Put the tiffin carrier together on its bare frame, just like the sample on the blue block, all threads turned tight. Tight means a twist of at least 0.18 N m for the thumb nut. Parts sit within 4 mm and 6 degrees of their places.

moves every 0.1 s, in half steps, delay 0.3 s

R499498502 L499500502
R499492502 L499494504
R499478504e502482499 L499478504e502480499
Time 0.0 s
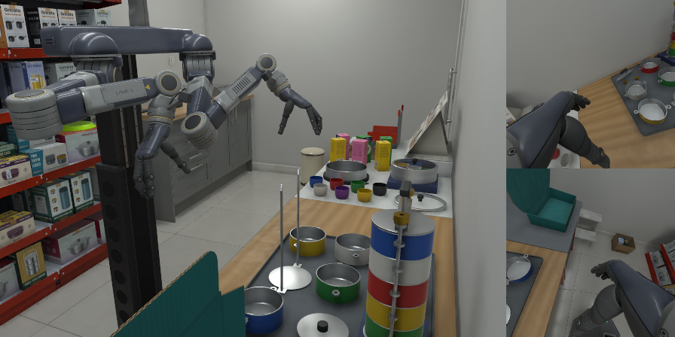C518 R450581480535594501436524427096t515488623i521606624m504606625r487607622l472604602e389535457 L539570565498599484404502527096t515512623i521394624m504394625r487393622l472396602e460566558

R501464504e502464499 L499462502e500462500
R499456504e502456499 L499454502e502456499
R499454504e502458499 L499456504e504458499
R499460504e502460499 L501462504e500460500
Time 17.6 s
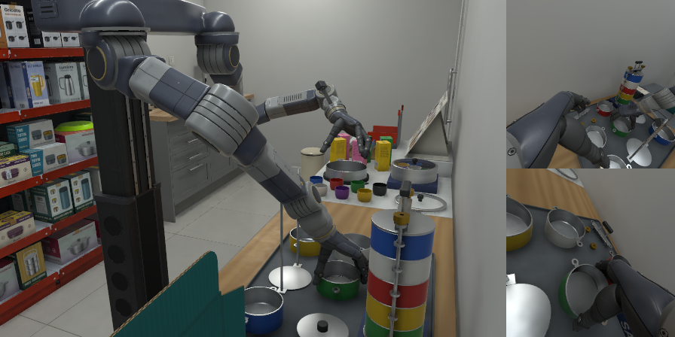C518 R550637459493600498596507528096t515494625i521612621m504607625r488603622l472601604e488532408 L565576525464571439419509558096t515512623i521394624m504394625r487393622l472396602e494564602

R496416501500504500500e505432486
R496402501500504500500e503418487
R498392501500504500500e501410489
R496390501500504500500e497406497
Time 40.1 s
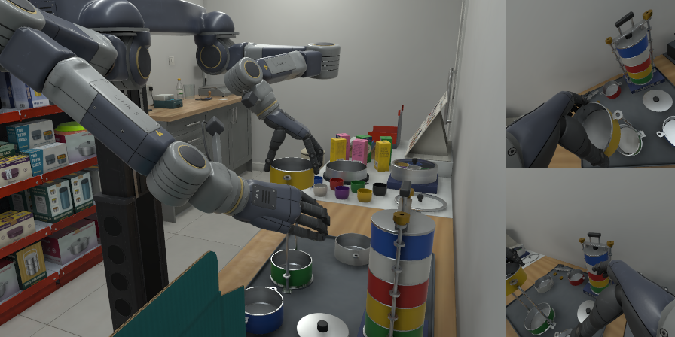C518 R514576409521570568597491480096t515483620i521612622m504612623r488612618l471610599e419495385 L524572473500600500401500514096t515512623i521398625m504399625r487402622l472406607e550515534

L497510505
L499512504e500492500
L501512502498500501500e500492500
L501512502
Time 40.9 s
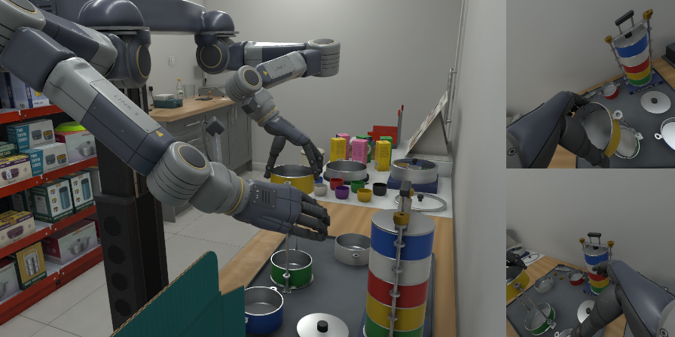C518 R514576409521570568597491480096t515483620i521612622m504612623r488612618l471610599e419496384 L524577473500600496401501514096t515512623i521398625m504399625r487402622l472406607e550513534

hold
hold
hold
hold
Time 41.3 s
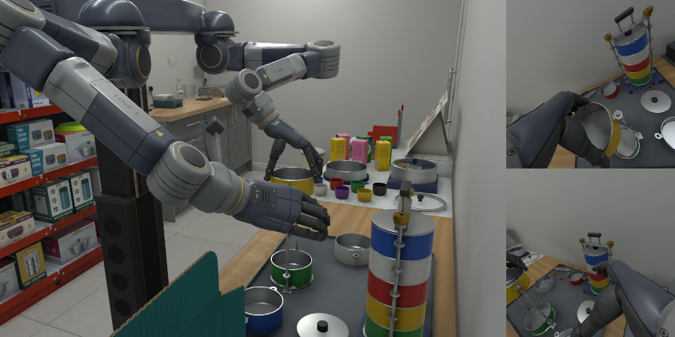C518 R514576409521570568597491480096t515483620i521612622m504612623r488612618l471610599e419495384 L524578473500600496401501514096t514513623i521398625m504399625r487402622l472406607e550514534

L499526502
L499554502e496524493
L499568502e496528493
L501574504e492536492
L499576504e492540494
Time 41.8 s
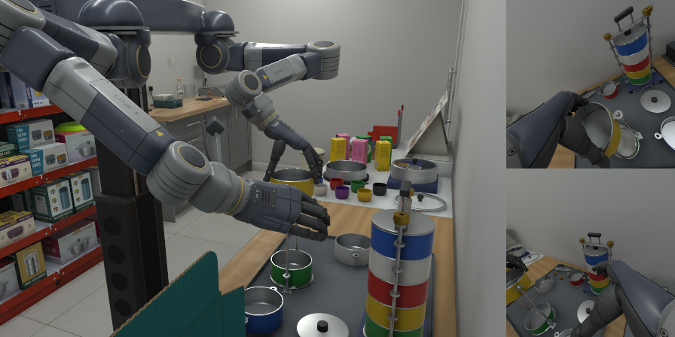C518 R514576409521570568597491480096t515483620i521612622m504612623r488612618l471610599e419495384 L524581473500600496401501514096t515513622i521398625m504399626r487402622l472406607e550515534

L499576502e490542492
L499576502e490540494
L497576503t499466505i497514503m502517500e488540493
L497572503e488538493
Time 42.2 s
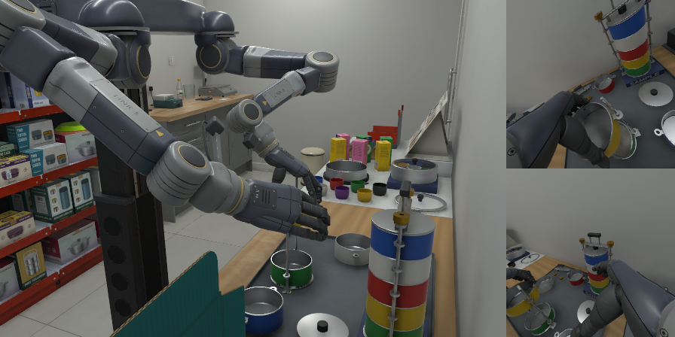C518 R514576408521570568597491480096t515483620i521612622m504612623r488612618l471610599e419495385 L524597473500600496401501514096t515513622i521397625m504399626r487402622l472406607e548523532

L499564502e488532493
L499546502
L499530504
L499518504
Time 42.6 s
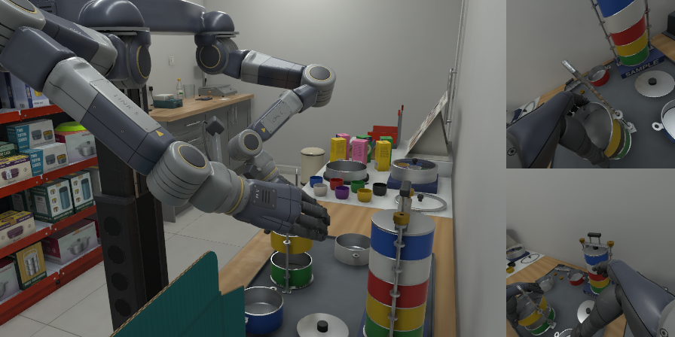C518 R514576409521570568597491480096t515483620i521612622m504612623r488612618l471610599e419495385 L524615473500600496401501514096t515513623i521397625m504398626r487402622l472406607e546532530

L499512502
L501506502
Lt499476504i498511502m501514500r501504501
Lt500492502i499504501m501505500r500501500
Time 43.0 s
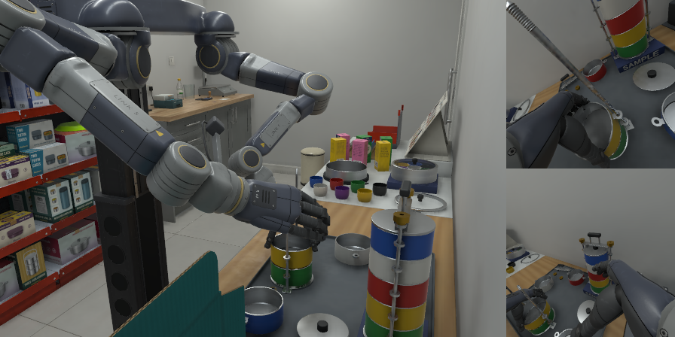C518 R514576409521570568597491480096t515483620i521612622m504612623r488612618l471610599e419495385 L524623473500600496401501514096t515512623i521397625m504398626r487402622l472406607e544537530

Lt500501500i500499500m500499500r500499500l500499500
Lt500502499i500498500m500497500r500498500l500498499
L497502503t500503498i500497499m500496500r500497500l500497499
Lt500503498i500497499m500496500r500495500l500496498
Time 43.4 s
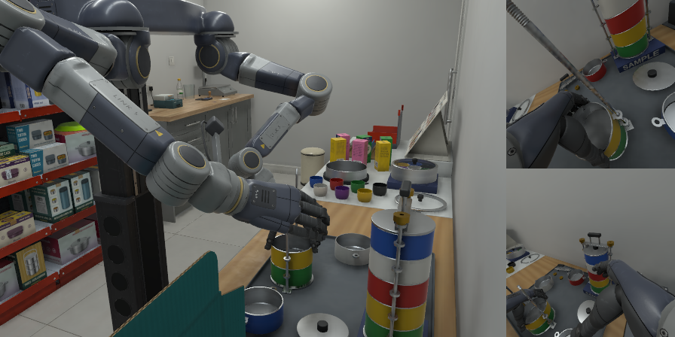C518 R514576409521570568597491480096t515483620i521612622m504612623r488612618l471610599e419496384 L524623473500600496401501514096t515513623i521397625m504399626r487402622l472406607e544537530

Lt500507496i500492496m500493497r500489497l499488493
Lt500503498i500491495m500494497r500490497l500490494
Lt500499500i500492495r501492497
Lt500497501i500496497l500494497
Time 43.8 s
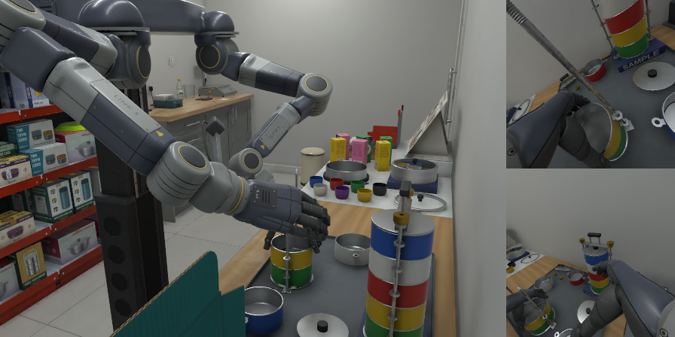C518 R514576409521570568597491480096t515483620i521612622m504612623r488612618l471610599e419496384 L524624473500600496401501514096t515516621i521393624m504394625r487398622l472404606e544537530

Li500497498
Li500498499
hold
hold
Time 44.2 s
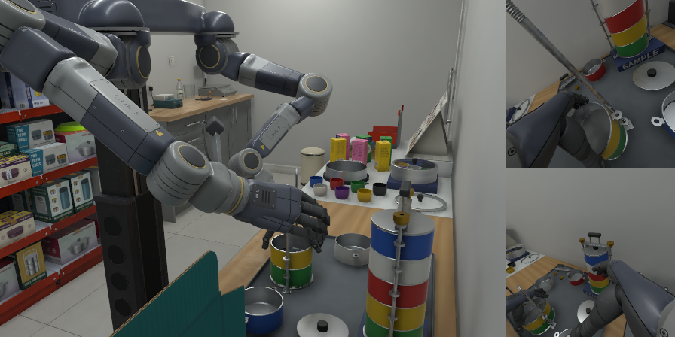C518 R514576409521570568597491480096t515483620i521612622m504612623r488612618l471610599e419495385 L524624473500600496401501514096t515518619i521388621m504389623r488388619l472393600e543537530

L499468502t500501500i500496498m500499499
L499436502e513466503
L499416504e518452504
L499404502e519446507
L499396502e515446508
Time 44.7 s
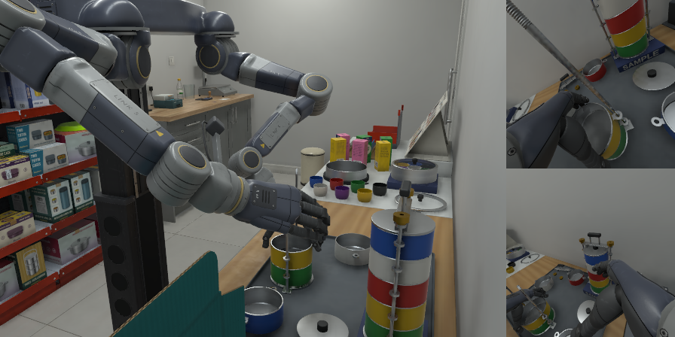C518 R514576408521570568597491480096t515483620i521612622m504612623r488612618l471610599e419495385 L524621473500600496401501515096t515518620i521388622m504388622r488388619l472390599e544536530

L504402501502502499500e513448511
L530432488502510499500e514452521
L559466474502518499500e515456533
L582502465502520499500e512476536
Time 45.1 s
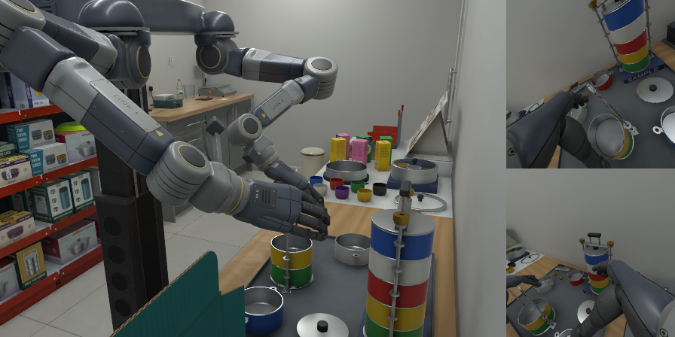C518 R514576409521570568597491480096t515483620i521612622m504612623r488612618l471610599e419495385 L524600473500600496401501514096t515518620i521387621m503388622r488388619l472390599e548524532

L595530460500520500500e505498526
L599542459500520500500e503508518
L599542459500518500500e500512508
L599540459499518498500e498512492
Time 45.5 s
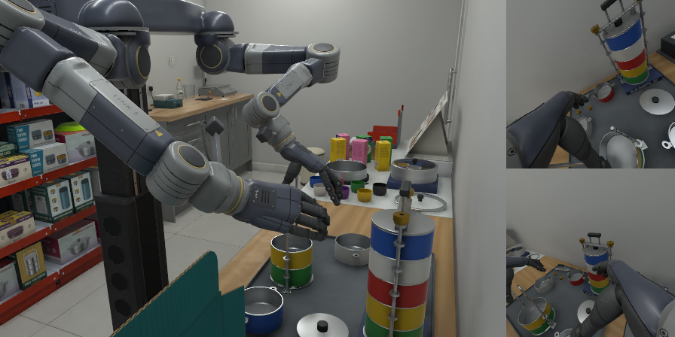C518 R514576409521570568597491480096t515483620i521612622m504612623r488612618l471610599e419495384 L536592467500600498403501525096t515518620i521387621m503388622r488388619l472390599e551516538

L599542459501518498500e495516483
L598542457502518499500e491526475
L594544458500518500500e487532468
L578554466499518498500e483540469
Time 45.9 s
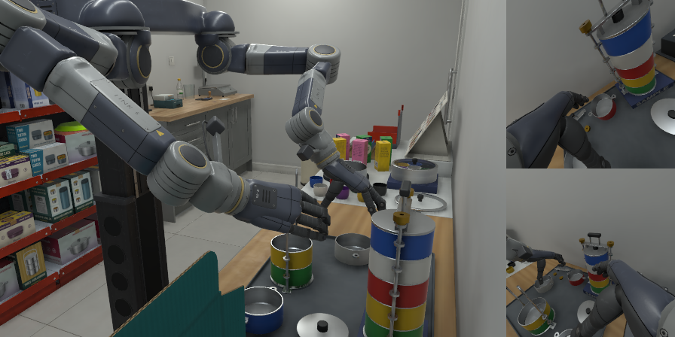C518 R515576409521570568597491480096t515483620i521612622m504612623r488612618l471610599e419496385 L558601458500600499408500539096t515518620i521387621m503388622r488388619l472390599e551517539

L558562478499516498500e480546466
L528558490499512498500
L506548498
L497528503499502498500
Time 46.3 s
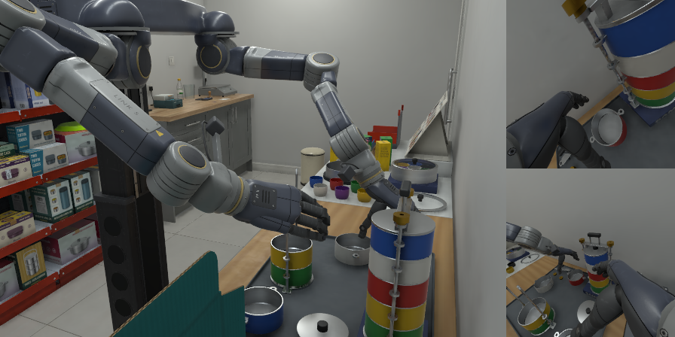C518 R514576408521570568597491480096t515483620i521612622m504612623r488612618l471610599e419495385 L579611448499600500414499552096t515518620i521387621m503388622r488388619l472390599e548524533

hold
hold
L497502505
hold
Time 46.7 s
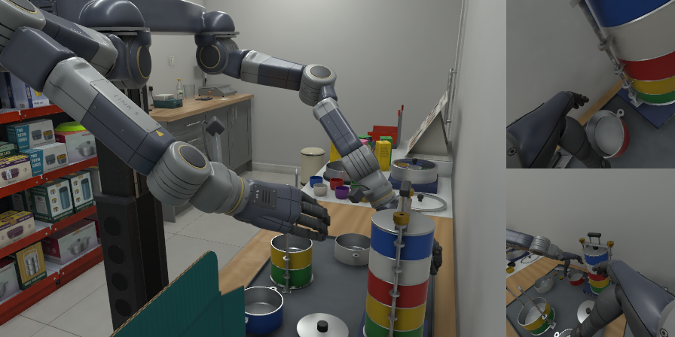C518 R514576409521570568597491480096t515483620i521612622m504612623r488612618l471610599e419495385 L583621447500600501418500557096t515518620i521387621m503388622r488388619l472390599e546531529

hold
L499498502
hold
L499502502
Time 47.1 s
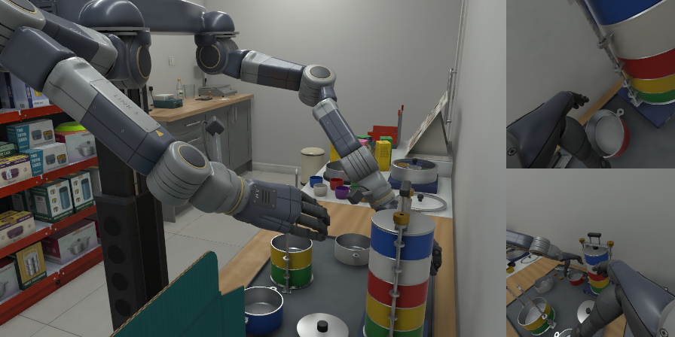C518 R514576409521570568597491480096t515483620i521612622m504612623r488612618l471610599e419495385 L583621447500600501418500557096t515518620i521387621m503388622r488388619l472390599e546531529

L497518503498500501500
L497536503498502501500
L497546503
L499546502
L499536502e482522480
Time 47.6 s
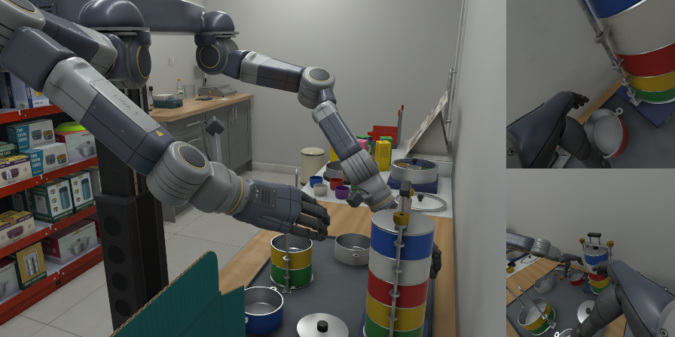C518 R514576409521570568597491480096t515483620i521612622m504612623r488612618l471610599e419495385 L582625447500600500418500557096t515518620i521387621m503388622r488388619l472390599e545532529

L497526503
L499520502
L499514502
L499508504
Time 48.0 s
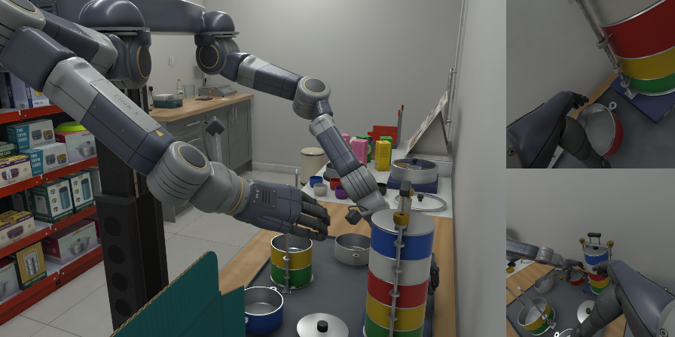C518 R514576408521570568597491480096t515483620i521612622m504612623r488612618l471610599e419495385 L583634447500600500418500557096t515518620i521387621m503388622r488388619l472390599e541539526

Lt500496502i500510504m501503502r500505503l500504503
Lt500495503i500511504m501504503r500506503
Lt500495503i500508503m500504503r500506502l500506504
Lt500498501i500501500m500505502r500507501l501505503
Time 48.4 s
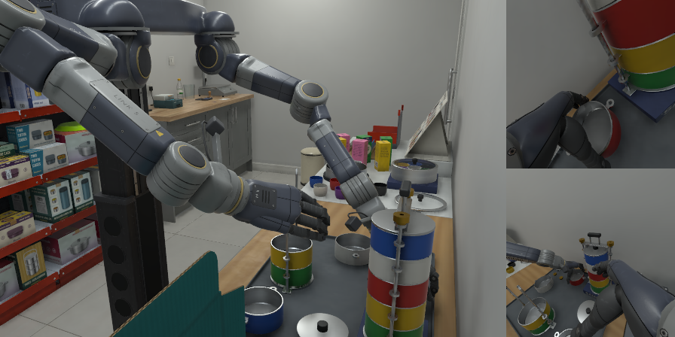C518 R514576409521570568597491480096t515483620i521612622m504612623r488612618l471610599e419495385 L583637447500600500418500557096t515518620i521387621m503388622r488388619l472390599e539541524

Lt501498500m500506501
Lm500506500r500505500l500503502
Lm500506500r500504500l500503502
Lm500506500r499504500l500503502
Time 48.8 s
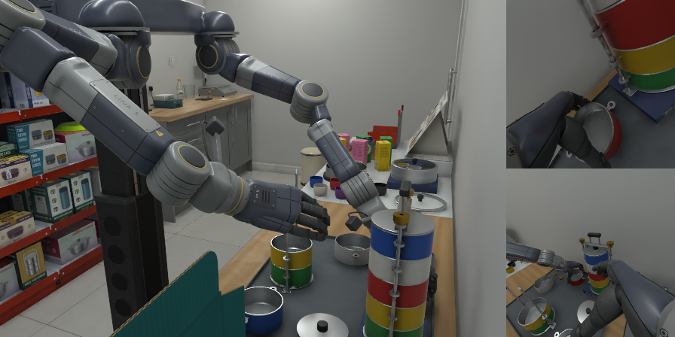C518 R514576408521570568597491480096t515483620i521612622m504612623r488612618l471610599e419495385 L583637447500600500418500557096t515519620i521395624m504393625r488396622l472397603e539541524

Lm500506501r499505500l500504502
Lm500506500r500505500
Lm500505500r500505500l500504502
Lt500493502i500503501m500501500r500501500l500501500
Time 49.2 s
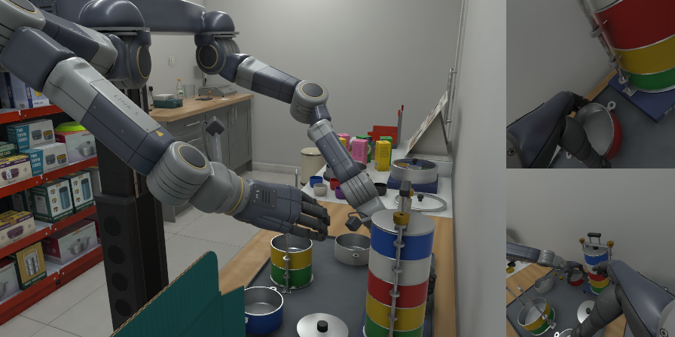C518 R514576409521570568597491480096t515483620i521612622m504612623r488612618l471610599e419495385 L583637447500600500418500557096t515518620i521395625m504401625r488401622l472401605e539541524

Lt500481505i500509503m500503501r500499500
Lt500470505i500515503m500507500
Lt499469505i500517504m500510500
Lt499472504m500512500
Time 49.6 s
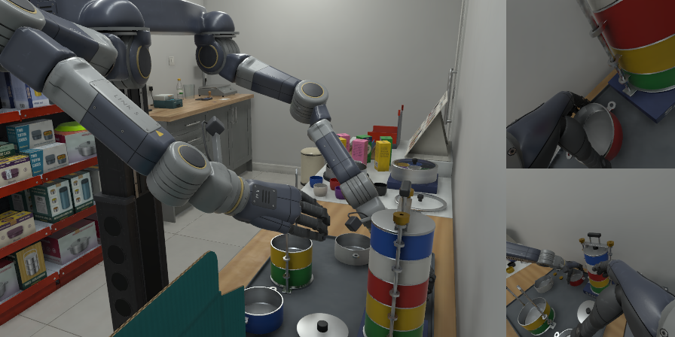C518 R514576409521570568597491480096t515483620i521612622m504612623r488612618l471610599e419495385 L583637447500600500418500557096t516517620i521396625m504403625r487406622l472406607e539541524

Lt499475503i499518504m500514500r500506501
hold
hold
L499476502
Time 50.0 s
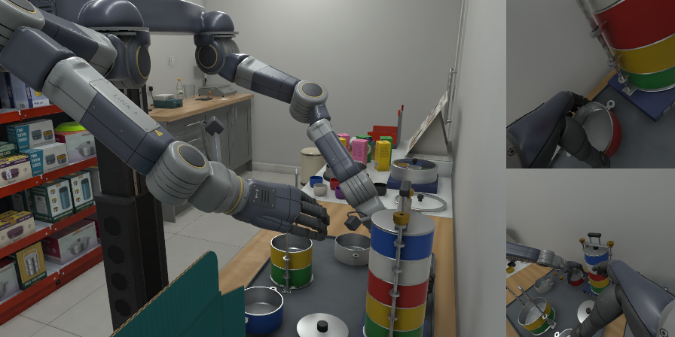C518 R514576409521570568597491480096t515483620i521612622m504612623r488612618l471610599e419495385 L582637447500600500418500557096t516513622i521395625m504400625r487403622l473407608e539541524

L499450502
L499428502t497474503r501504500e529452521
L493412506e532442525
L478400512501498502500e531436537
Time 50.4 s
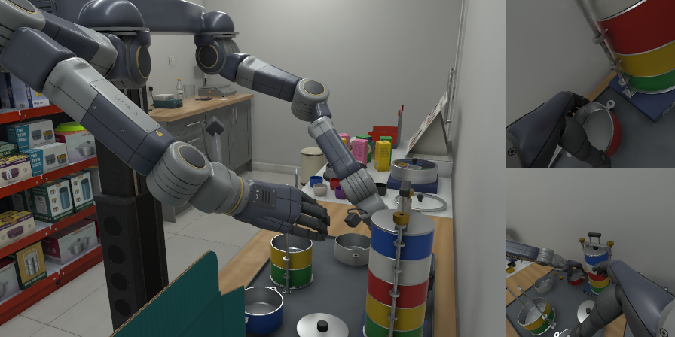C518 R514576408521570568597491480096t515483620i521612622m504612623r488612618l471610599e419496385 L582633447500600500418500557096t517513622i521396625m503401625r487405622l473407608e541540525

L460398519e528434540
L441408528500498500500e522438544
L427420536t496475503m501514500e517444541
L419424539e512448538
